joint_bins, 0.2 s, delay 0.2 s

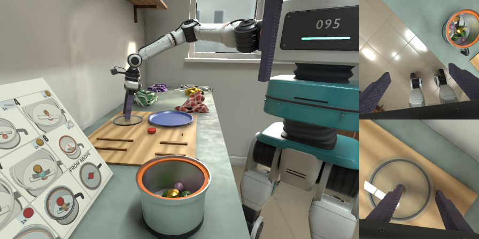R joints 59 106 -90 79 106 -51 -3, 261 -723 31, 18 -10 -98, -47 -88 0, 73. L joints 109 16 -84 80 -74 104 -112, 466 45 301, 0 0 -100, 0 -100 0, 128. Torso joints 378. Base. Camera 786 82 334, -71 -62 -33, -66 75 1

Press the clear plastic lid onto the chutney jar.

128 129 127 129 128 129 128 145 128 128 128 128 128 128 128 255 128 128 128 128
